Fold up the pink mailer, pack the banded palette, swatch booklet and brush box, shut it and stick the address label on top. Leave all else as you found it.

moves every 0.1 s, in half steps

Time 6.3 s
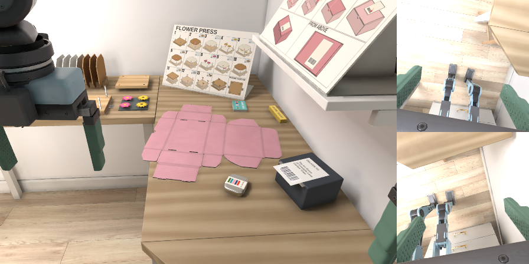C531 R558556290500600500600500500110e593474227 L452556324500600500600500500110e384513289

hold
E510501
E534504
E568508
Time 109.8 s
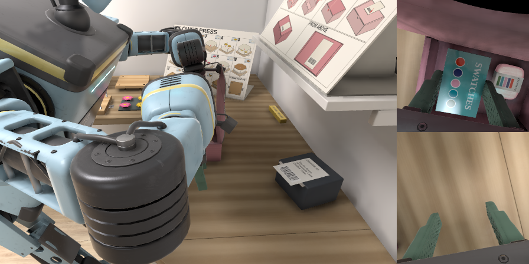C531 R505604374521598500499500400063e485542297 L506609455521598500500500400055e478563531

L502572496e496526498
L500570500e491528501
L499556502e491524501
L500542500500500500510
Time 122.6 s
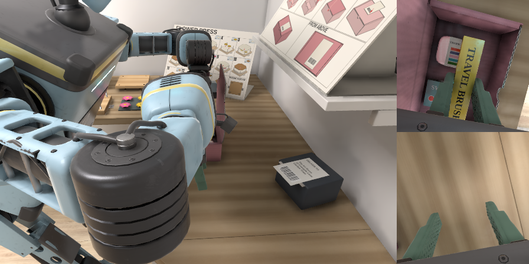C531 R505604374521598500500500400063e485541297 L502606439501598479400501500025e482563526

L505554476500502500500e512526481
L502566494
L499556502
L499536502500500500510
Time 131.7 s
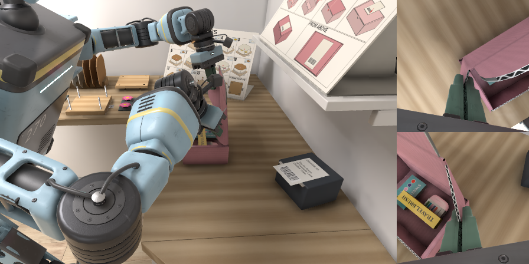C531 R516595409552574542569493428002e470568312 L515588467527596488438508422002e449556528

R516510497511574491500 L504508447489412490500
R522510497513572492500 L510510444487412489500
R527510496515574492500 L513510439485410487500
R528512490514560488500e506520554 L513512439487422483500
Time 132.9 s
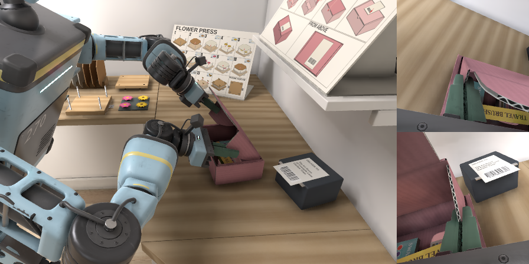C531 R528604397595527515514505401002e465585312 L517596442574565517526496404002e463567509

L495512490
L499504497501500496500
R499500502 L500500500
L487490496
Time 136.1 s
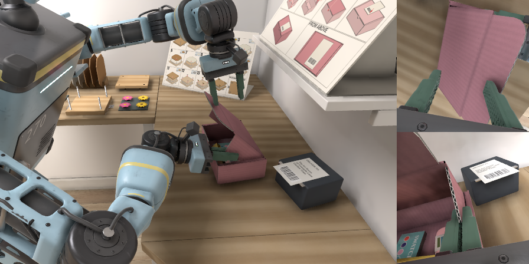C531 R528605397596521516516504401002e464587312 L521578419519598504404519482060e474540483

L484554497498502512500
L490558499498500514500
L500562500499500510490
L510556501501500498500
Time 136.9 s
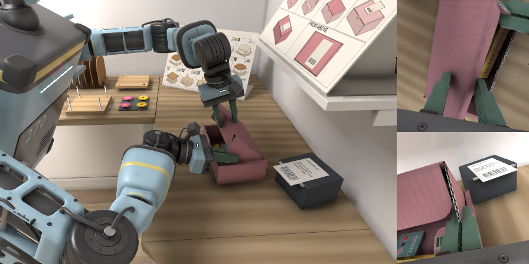C531 R528606397596522515514503401002e464588312 L523594420529595506406530483027e474549486

L518514504508500456500
L513508504505500472500
L508506502
hold
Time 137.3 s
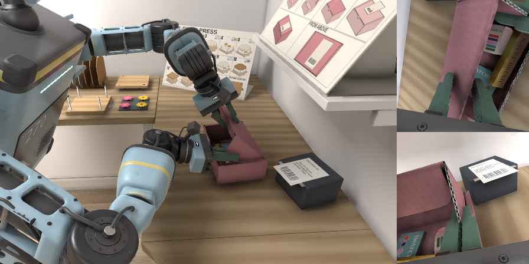C531 R528605397596522515515503401002e464587312 L525596420549587509415550485027e474549489

hold
hold
R497498501503498499511
hold
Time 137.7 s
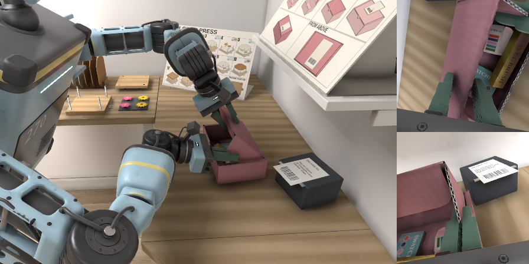C531 R528605397597521515515503401004e464587312 L525596420549587509414549484027e474549489

hold
hold
R492502499
R456492492e494498487
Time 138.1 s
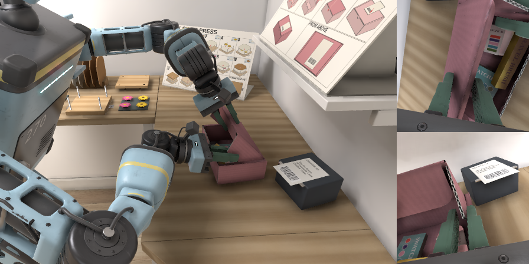C531 R527605397597521516515504401013e464588312 L526596420549587509415549484027e474549489

R423484479e488500473 L500504500501500496500
R429482448e475494446 L498514499504500480500
R457486423496498499504e466484422 L494526498507502465500
R494490427473492493500e474462424 L492534498510502457500
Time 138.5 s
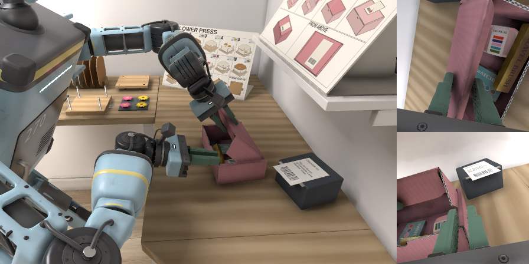C531 R514601388596521517516503401017e459586301 L525598420560579511422561486027e473550489

R518500449447482489504e488448446 L490538497508502456500
R536502472431476486500e500442466 L492538498508500456500
R543506484425476484504e510442482 L492536499506500462503
R548506494425476484500e516444497 L490522497501500492500
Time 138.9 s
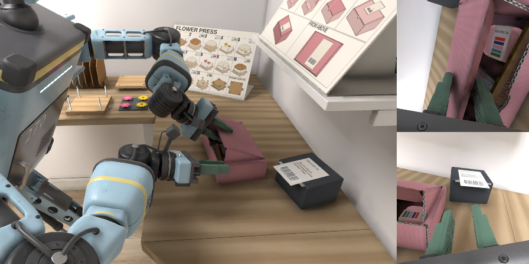C531 R520601380595520522529457414025e458574293 L523605419582556514445583491031e474556487

R553506498425474484505e518442504 L490510499496500524500
R556506501423474484500e519440506 L492500499493500540500
R559508500423474484500e520442515 L490498499492500546509
R563508501425474484500e522442522 L488498498492500546500
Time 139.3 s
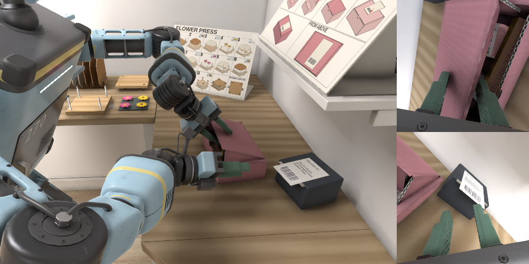C531 R532603380593522528533416458030e462562295 L521606419566574512427567488041e473554489

R565508500427474485500e522442528 L489498496492500546510
R570506497437478486500e523452535 L484500497492500546500
R573502496453484489503e520462536 L484498497492500546518
R545504498474492496500 L478506495492500546500
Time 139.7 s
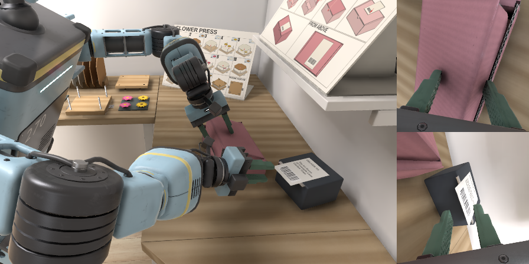C531 R547604379591527532526404505033e467552301 L518605419538592507409538485066e473553489

R517500499 L478504495491500541500
R500502500 L482506496496502526500
L492504498499500510500
hold
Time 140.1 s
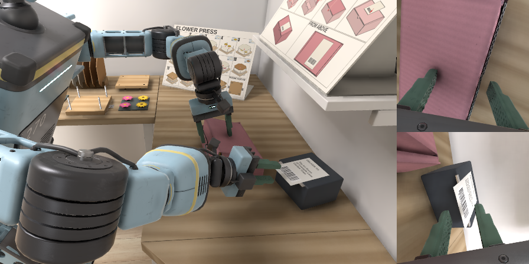C531 R549604379591528532526404509033e468551302 L515606418519598503403519484070e474554487

hold
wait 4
R497500501
hold
hold
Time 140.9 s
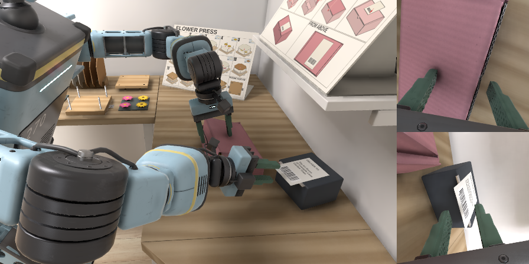C531 R548604379591528532526404509033e468551302 L515606418519598503403519483070e474554487

hold
L497506501499500502510
L496510501501500504500
L494512500500500506500
L494514500499500508500
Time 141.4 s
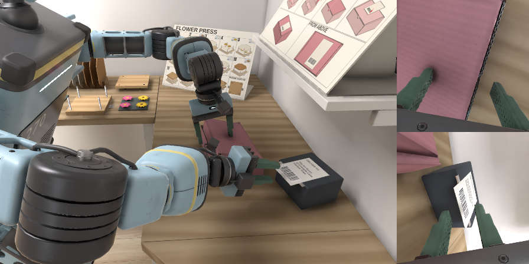C531 R548604379591528532526404509033e468551302 L514607418516599503403517483080e474555487

L494516500499500508500
L494516500499500508500
L494516500
L496516501
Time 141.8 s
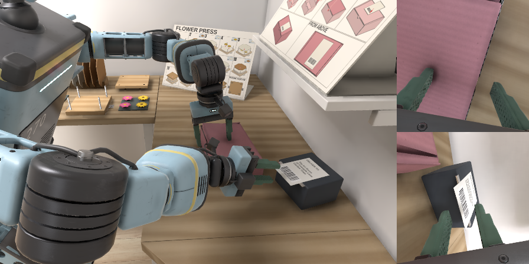C531 R549604379591528532526404509033e468551302 L513609418512599502402512483080e474557487

L497516501501500503500
L497518501
hold
L497510501499500502500
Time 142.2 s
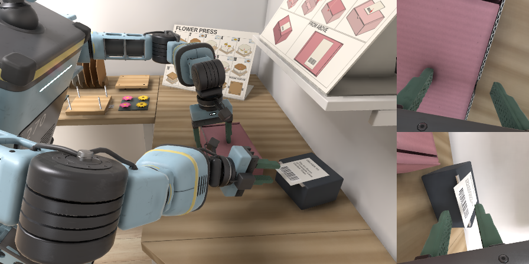C531 R549604379591528532526404509033e468551302 L513611418511599502402511483080e474558487

hold
hold
hold
R522504505 L499476502
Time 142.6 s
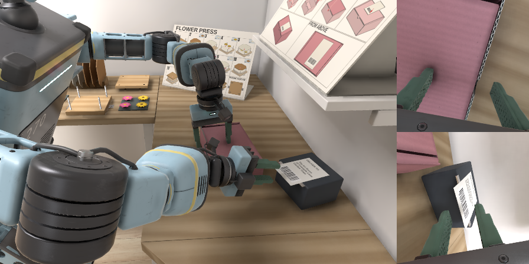C531 R549604379591528532526404509033e468551302 L513611418511599502402511484080e474558487

R541506511500500500497 L503448505499500502480
R544504514 L517440520496500499500
R534502511500500500485 L528452536492500499463
R521500507 L536466545490500499500e490484537
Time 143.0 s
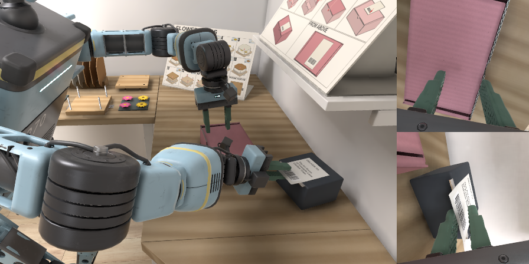C531 R557605382591528532526404509015e470553307 L517600423511599497402510483042e473554490

R508500502500500500484 L540474546488498498471e488488538
L539480548489498496500
L539478548489500496473
L537484548488500498500
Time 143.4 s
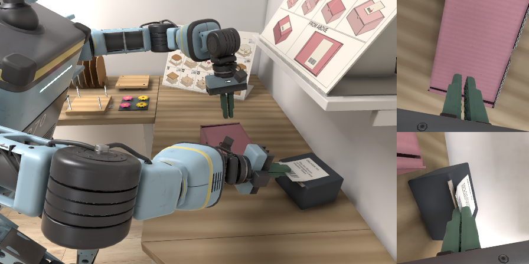C531 R558605382591528532526404509000e470553308 L525595433513599489402510482000e470552498

R501498498 L537482543490500499500
R504484501500500500500 L523488526494500498500
R508470502e503476505 L508496509
R513458504e502466507
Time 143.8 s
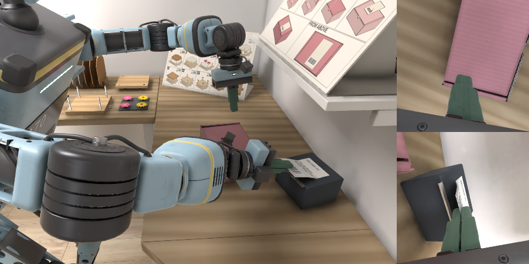C531 R559601382591527532526404509000e470550308 L529593438513598485402510481000e469552501

R517454506e501464509
R524450510
R530454512
R536456514
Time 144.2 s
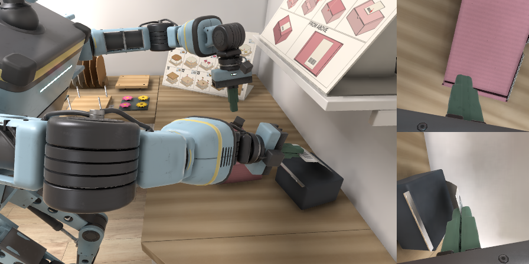C531 R564590384591527532526404509000e471543311 L529593438513598485402511481000e469552501

R540456513
R534456511
R525456508
R511472504
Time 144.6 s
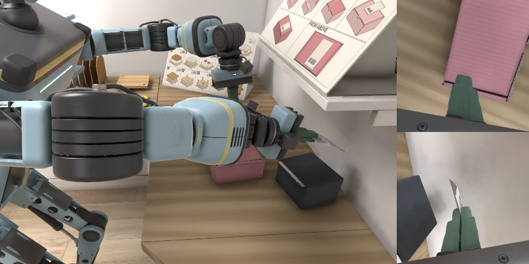C531 R571581387591527532526404509000e472538316 L529593438513598485402511481000e469552501

R504488501
hold
hold
hold
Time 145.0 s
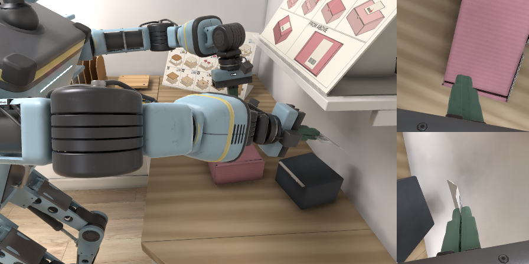C531 R571581387591527532526404509000e472537316 L529593438513598485402511481000e469552501

hold
L500498500
L497498501
hold
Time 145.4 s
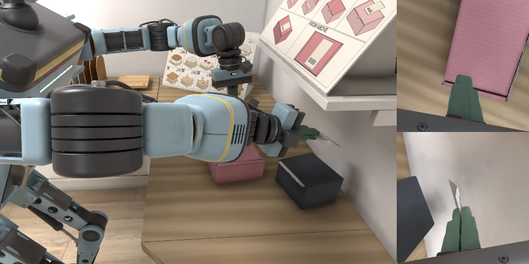C531 R571581387591527532526404509000e472537316 L529593438514598485402511481000e469552501

hold
hold
R462508521500504500500e498488506 L512516489
R423514543500508500500 L522528478
R405516554500510500500 L514522481
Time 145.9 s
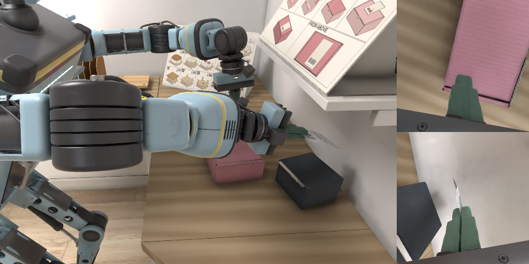C531 R563582391592528529526404508000e472536317 L531596436513598485402510481000e470554499

R406516552500510500500e505496523
R408516552500508500500e508496534 L500500500
R408516552498508499500e509496543
R408516552500510500500e511502552
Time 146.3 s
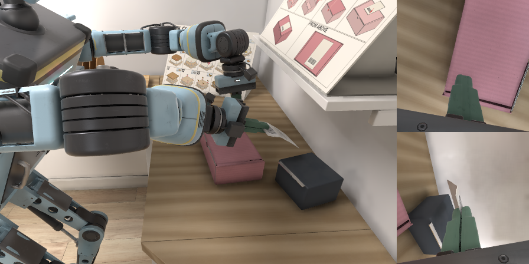C531 R543585402593527523526404507000e473535323 L532597435513598485402511481000e470554498

R408518552500510500500
R410518551500508500500
R415516548500506500500e508512559
R439534533 L500500500
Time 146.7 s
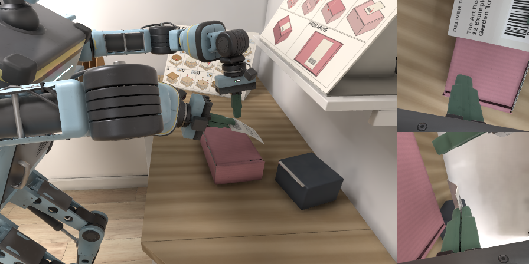C531 R524589413595527518527404505000e475537335 L532597435513598485402511481000e470554498

R465546516
R488536505
hold
hold
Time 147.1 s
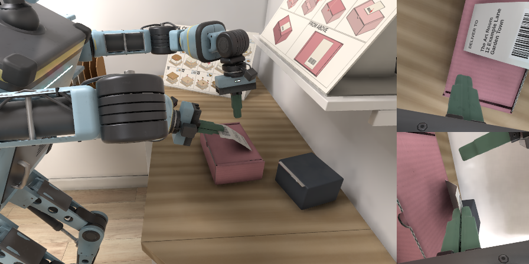C531 R519596415595527517527404505000e476542339 L532597435513598485402511481000e470554498

hold
R500500500
R500502500
R498512499
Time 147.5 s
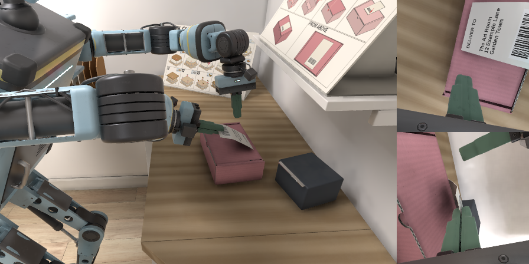C531 R519596415595528517527404505000e476542339 L532597435513598485402511481000e470554498

R498522499 L502502494
R496528499 L508510463
R492530499e501518509 L512518428
R492532498e501518509 L515524413
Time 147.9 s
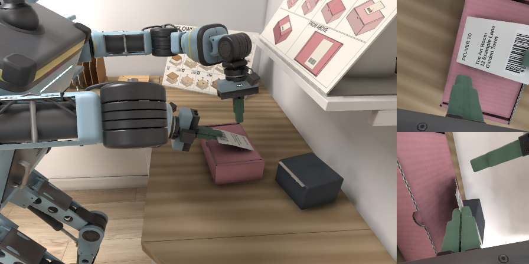C531 R518602415595528517527404505000e477546341 L533599427513598485402510481000e473555491

R494528498e501516511 L514526418
R496516499 L509534446500498500500
L505540477
L501540496
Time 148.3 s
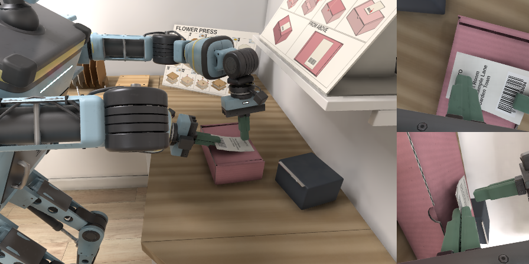C531 R517605415595527517527404505000e477548342 L535606415513598485402510480000e475558480

R500500500500500500510 L500530500e499510502
R500500500500500500509 L500518500e499502504
hold
hold
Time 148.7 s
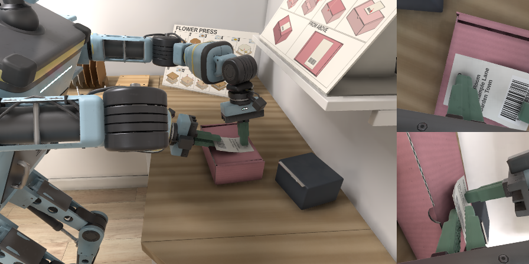C531 R517605415595527517527404505008e477548342 L535609415514598485403511480000e475559480

R496500499 L500508500
R475496494
R457488484500502500509
R469472460
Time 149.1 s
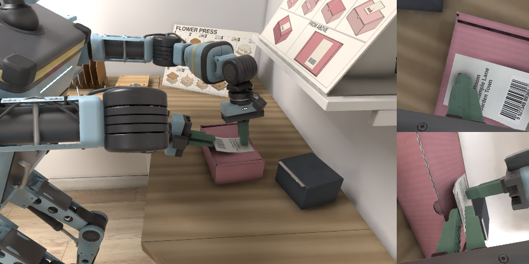C531 R512604413595528517527404505010e477548341 L535609415514598485402511480000e475559480

R493458437500500500516e493456437
R509450425e487446422
R514450425500500500509e482448419 L500506500
R514454425e475454414 L500492500
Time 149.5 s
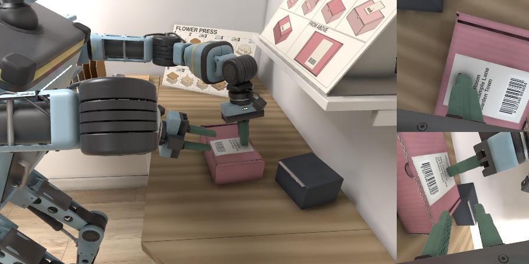C531 R512595399595528517527404505035e474538326 L535609415514598485403511480000e475558480

R514450429e470456417 L498476499
R508470456e479472447 L480472496
R503488484 L464478495
R500502500 L456500494
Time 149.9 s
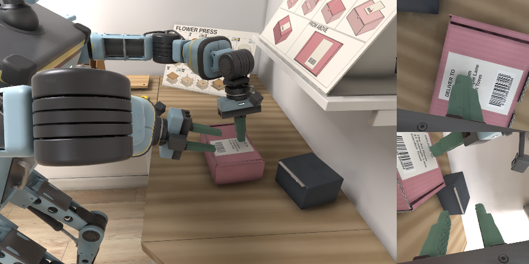C531 R513588389595528517527404505035e470532314 L531605414513598485402510481000e475557482

L460508493
L474526496
L492534499
L500526500
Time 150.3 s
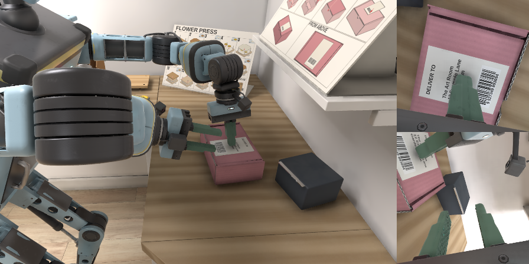C531 R514588389595527517527404505035e470532314 L526608414514598485402511481000e474560485

L501506498
L500488500
L498474499
L482470496
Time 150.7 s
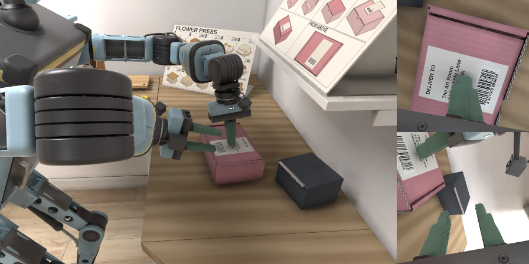C531 R514588389595528517527404505035e470532314 L526607414513598485402510481000e474559485

L465480493
L456496492e498492514
L460510493
L476528496
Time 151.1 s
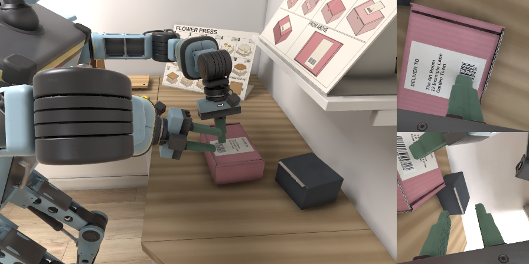C531 R514588389595527517527404505035e470532314 L517606412514598485403511480000e473557488

L492536498
L498526499
L500506500
L500482500
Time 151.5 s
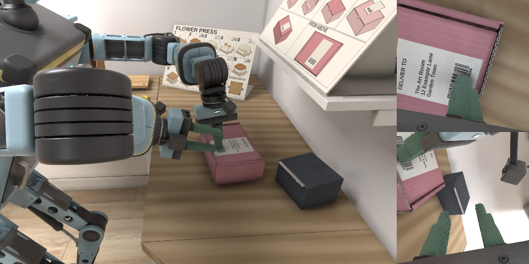C531 R514588389595527517527404505035e470532314 L516610412514598485402511480000e473560489

L499456504500500500512
L493438521
L484436543500500500522
L479436558
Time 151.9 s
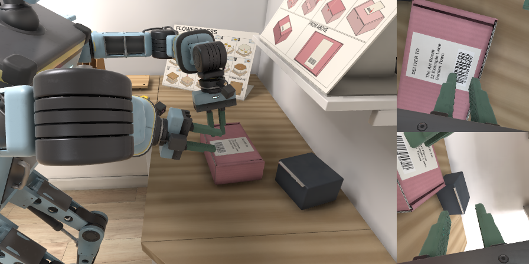C531 R514588389595527517527404505035e470532314 L515599417514598485403511480026e472555493

L475440564499500502518
L475440565e472468560
L475446564
L485464539
